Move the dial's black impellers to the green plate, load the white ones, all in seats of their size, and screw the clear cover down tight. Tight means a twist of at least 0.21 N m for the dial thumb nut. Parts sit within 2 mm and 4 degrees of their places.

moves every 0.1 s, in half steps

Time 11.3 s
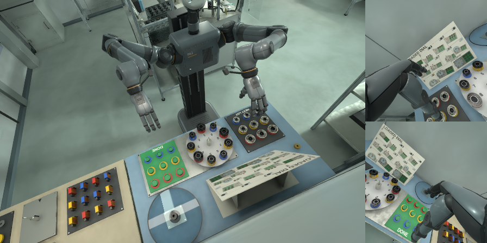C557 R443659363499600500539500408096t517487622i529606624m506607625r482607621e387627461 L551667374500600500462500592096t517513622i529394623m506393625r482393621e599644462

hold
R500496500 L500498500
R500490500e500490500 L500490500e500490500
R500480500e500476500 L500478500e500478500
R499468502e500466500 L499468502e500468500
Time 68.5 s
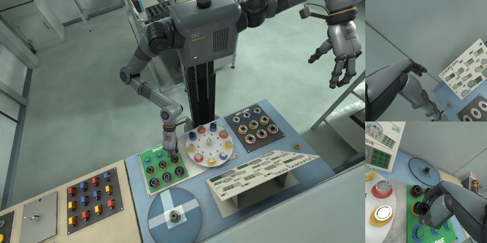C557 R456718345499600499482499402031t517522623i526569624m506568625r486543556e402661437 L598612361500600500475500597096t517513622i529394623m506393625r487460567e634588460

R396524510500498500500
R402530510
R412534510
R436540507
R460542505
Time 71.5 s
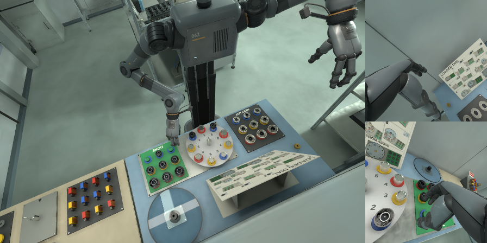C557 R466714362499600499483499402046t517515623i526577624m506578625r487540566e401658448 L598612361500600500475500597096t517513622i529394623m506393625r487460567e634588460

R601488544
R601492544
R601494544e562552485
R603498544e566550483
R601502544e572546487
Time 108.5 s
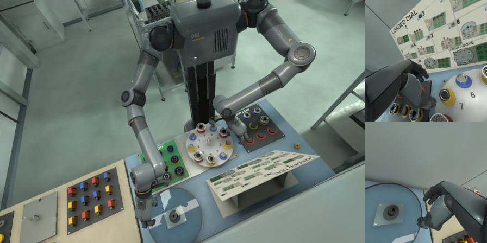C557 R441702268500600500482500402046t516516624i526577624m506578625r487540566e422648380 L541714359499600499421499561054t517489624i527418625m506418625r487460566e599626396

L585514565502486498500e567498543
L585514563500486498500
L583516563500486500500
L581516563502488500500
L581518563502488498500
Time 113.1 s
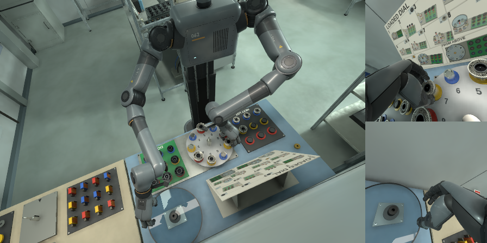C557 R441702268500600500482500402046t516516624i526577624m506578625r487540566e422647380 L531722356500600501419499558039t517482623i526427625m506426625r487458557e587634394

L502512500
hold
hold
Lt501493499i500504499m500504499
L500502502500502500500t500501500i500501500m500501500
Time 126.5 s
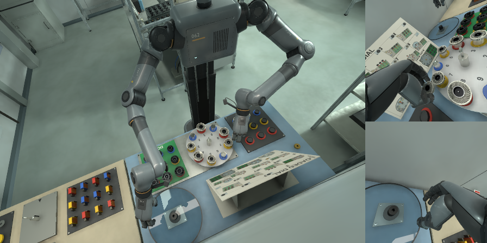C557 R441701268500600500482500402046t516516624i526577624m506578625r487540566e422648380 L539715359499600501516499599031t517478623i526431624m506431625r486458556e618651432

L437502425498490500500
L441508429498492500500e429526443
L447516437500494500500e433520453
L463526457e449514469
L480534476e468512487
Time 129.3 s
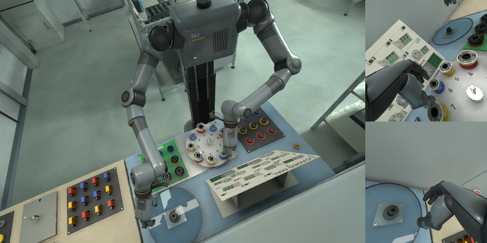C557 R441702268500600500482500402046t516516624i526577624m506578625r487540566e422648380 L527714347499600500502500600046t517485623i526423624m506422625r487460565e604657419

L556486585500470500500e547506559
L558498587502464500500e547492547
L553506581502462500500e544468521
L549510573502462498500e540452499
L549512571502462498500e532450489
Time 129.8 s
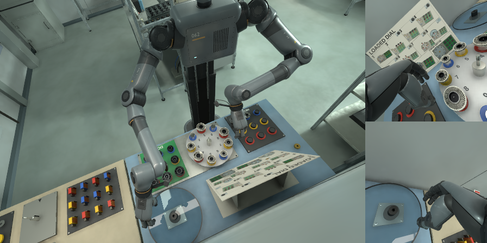C557 R441701268500600500482500402046t516516624i526577624m506578625r487540566e422648380 L542714369499600500469500595046t517485623i526423624m506422625r487460566e616651428

L547512569502460498500e526458492
L549514571502460498500e520468496
L549518575500462500500e518472502
L551522579500462500500e518476508
L555526581502462498500e516474504
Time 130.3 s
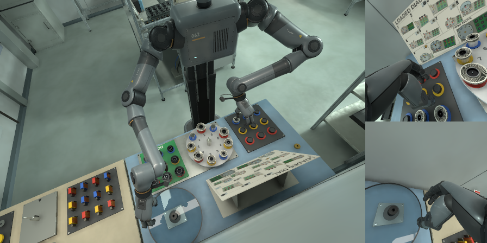C557 R441701268500600500482500402046t516516624i526577624m506578625r487540566e422648380 L556719389498600499437500577046t517485623i526423624m506422625r487460566e623642428

L558532585502466498500e516472502
L553538577502474498500e512468490
L545540565502484500500e502468478
L529534542500492500500e494478472
L514528522500496498500e490492474
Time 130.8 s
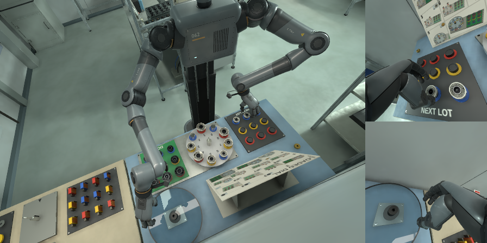C557 R441701268500600500482500402046t516516624i526577624m506578625r487540566e422648381 L567728406499600499424500565046t517485623i526423624m506422625r487460566e624635425

L506516508e492498484
L502504502
hold
hold
L498516500t500497500i500502500m500503500e494504488
L498528500t500495500i500504500m500505500e486508480
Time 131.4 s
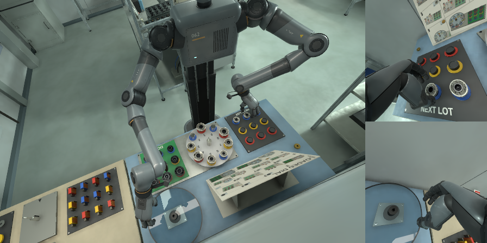C557 R441701268500600500482500402046t516516624i526577624m506578625r487540566e422648381 L567731406499600500424500565045t517484623i526423624m506422625r487460566e623635422

L498522500t500495500m500505500e488506484
L498510498t500496500i500504500m500505500
L500504500t500496500i500504500m500505500
Lt500496500m500505500
Lt500501500i500503501m500500499
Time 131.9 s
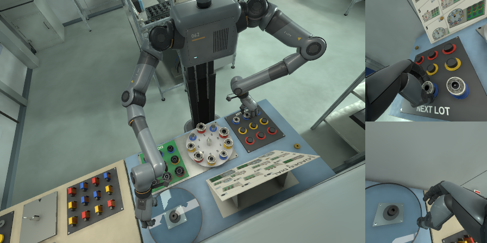C557 R441702268500600500482500402046t516516624i526577624m506578625r487540566e422648381 L567734406500600500424500565033t517479624i526429624m506429625r487460566e621636420

Li500503501m500499500
Lt500499500i500499500m500502500
L500498500t501492499i500501499m500505499
L500488500t501488498i500503498m500506498r500500497e502488494
L498474500i500504499e498478484
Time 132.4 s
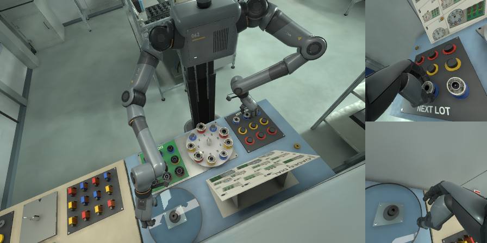C557 R441702268500600500482500402046t516516624i526577624m506578625r487540566e422648380 L567733406499600500424500565032t517478624i526430624m506430625r487460566e621635420

L484460494500498500500m500506498r500500497e487470464
L466450487500496500500r500500497e471468445
L444448477502492500500t500490498i500505499r500500497e445470425
L423454467502490500500t500488498m500507498r500500497e421474415
L413462463500488500500t500487497i500506499m500508498r500500497e409480420
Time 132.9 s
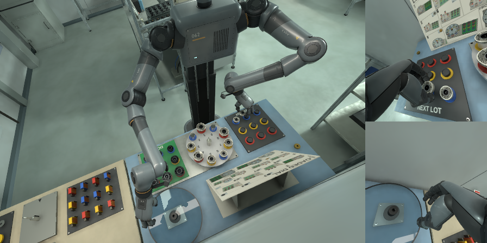C557 R441701268500600500482500402046t516516624i526577624m506578625r487540566e422648380 L556721402499600500421499561031t517478623i526430624m506430624r487460561e609627404

L409470464500486500500e407488434
L409476464500486500500r500499498e411496450
L409482464500486500500e411498460
L409488464500486500500e409504470
L409494464500486500500r500499499e416510479
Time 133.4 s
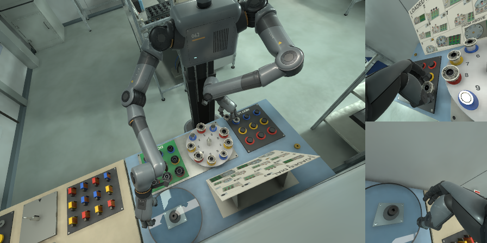C557 R441701268500600500482500402046t516516624i526577624m506578625r487540566e422648381 L531715392500600500413500549031t516477623i526430624m506430625r487459558e584626390

L413504466500490502500e416502483
L425516469500492502500e424502489
L452528479e448514499
L474536488500498502500e472526506
L492532496
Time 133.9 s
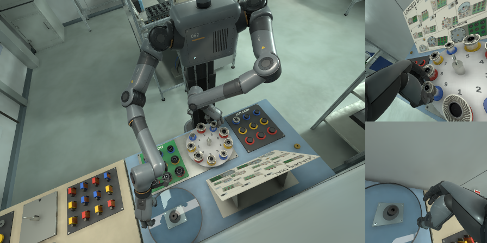C557 R441702268500600500482500402046t516516624i526577624m506578625r487540566e422648381 L514720385500600500410500543031t516477623i526430624m506430625r487458557e566630389

L500524500
hold
hold
L500500500
hold
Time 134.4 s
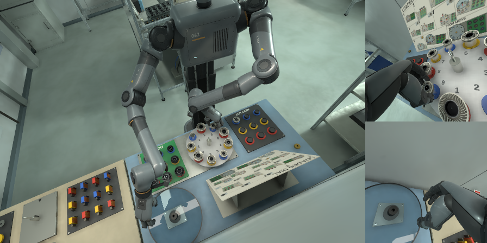C557 R441702268500600500482500402046t516516624i526577624m506578625r487540566e422648380 L513723384499600500410499543031t516477623i526430624m506430625r487458557e566632389

Lt501490498i500504499m500506498
L502502502t500497500i500501500m500502500
L502502502500502500500t500501500i500499500m500499500
Lt500501500
Lt500501500i500498500m500498500
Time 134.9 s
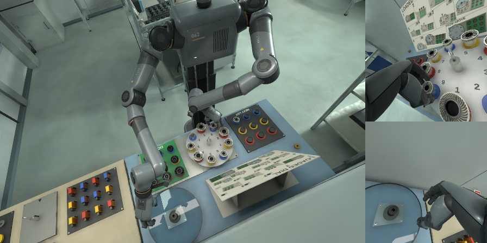C557 R441702268500600500482500402046t516516624i526577624m506578625r487540566e422648381 L514724385499600500410499544034t516480624i526429624m506429625r487458557e566632389

Lt500502500i500497500m500497500
Lt500505500i501494500m500493500r500501501
L500498500t500505500r500501505
L500492500500498500500r500501505
L500482500i500498500r500501506
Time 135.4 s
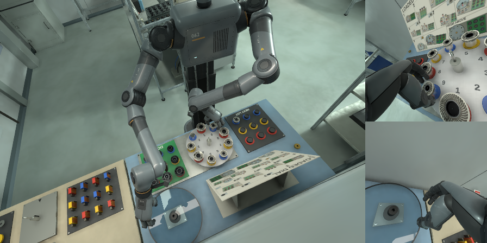C557 R441702268500600500482500402046t516516624i526577624m506578625r487540566e422648381 L514723385499600500410499543046t516485624i526423624m506422625r487459562e566631389

L502474500r500501505
L512460504500504500500
L526452512500508500500t501500500r500500502
L552468523500514500500
L579492533500520500500r500500501
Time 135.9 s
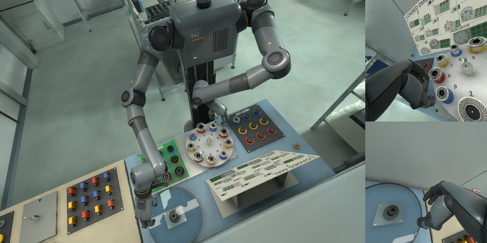C557 R441702268500600500482500402046t516516624i526577624m506578625r487540566e422648381 L522714388499600500414499551047t517485624i526422624m506421625r487460566e573624387

L589510534500524500500
L587522536500526498500
L583534535500526498500e550488511
L577542533500522500500
L562546527500516500500
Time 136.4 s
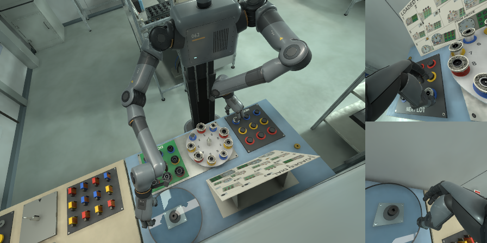C557 R441702268500600500482500402046t516516624i526577624m506578625r487540566e422648380 L545722397499600500428499569047t517485624i526422624m506421625r487460567e588618390

L546546519500510498500
L528538512
L512526504
L504514502
hold
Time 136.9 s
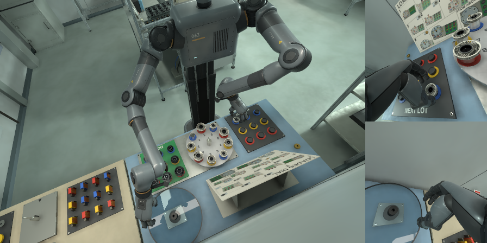C557 R441702268500600500482500402046t516516624i526577624m506578625r487540566e422648380 L550730400499600500430500571047t517485624i526422624m506421625r487460567e590622391

L500500500
hold
Rt500501500m500499500 L500502500t500497500i500502500m500503500
L500516500t500495500i500504500m500506500
L500528500i500504500
L500522500t500496500i500504500m500506500
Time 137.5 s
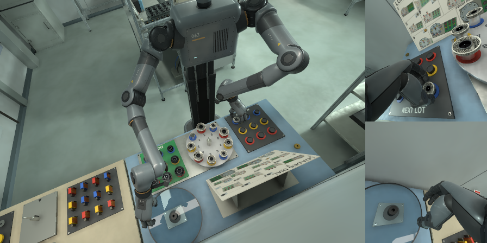C557 R441702268500600500482500402044t516516624i526577624m506577625r487540566e422648381 L550734399500600500429500571038t517481624i526426624m506427625r487460567e589625391

L500510500t500496500i500504500m500506500
Lt500496500i500504500m500506500
Lt500501500i500504501m500501500
Li500504500m500500499
Li500505500
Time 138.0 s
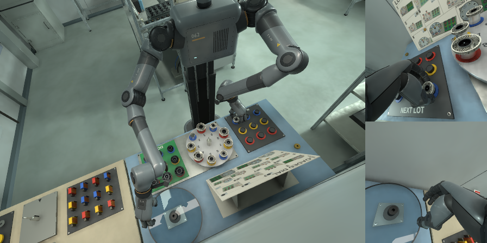C557 R441702268500600500482500402044t516516624i526577624m506577625r487540566e422648381 L550734399500600500430500571034t517481624i526431625m506430625r487460567e589626392

Lt500493499i500501499m500505499
L500498500t500488498i500503499m500506499r500500497
L500488502t500489498i500502499
L496474500500502500500t501490498i500504499m500506498r500500497
L480460492r500500497
